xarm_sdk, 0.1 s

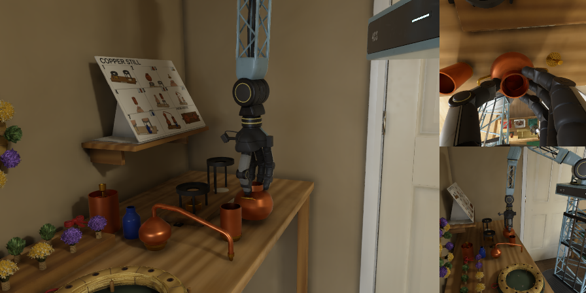R 412 -416 912, -1 -3 -100, -41 -91 3, 51, tips 0 -34 175, 30 26 177, 0 40 179, -30 25 177. Camera 365 659 1227, 13 -97 -18, -99 -13 -2
arm.set_servo_cartesian([412.1, -415.7, 912.5, 178.1, 0.0, -24.4])
arm.set_gripper_position(282)
arm.move_thumb(0.0, -34.2, 175.3)
arm.move_index(30.3, 26.1, 176.9)
arm.move_middle(0.0, 39.6, 178.6)
arm.move_ring(-30.3, 24.7, 176.6)

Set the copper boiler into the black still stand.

arm.set_servo_cartesian([424.1, -416.4, 951.3, 178.1, 0.0, -17.9])
arm.set_gripper_position(201)
arm.move_thumb(0.0, -8.4, 166.3)
arm.move_index(30.3, 17.0, 173.9)
arm.move_middle(0.0, 18.2, 173.4)
arm.move_ring(-30.3, 16.1, 173.8)
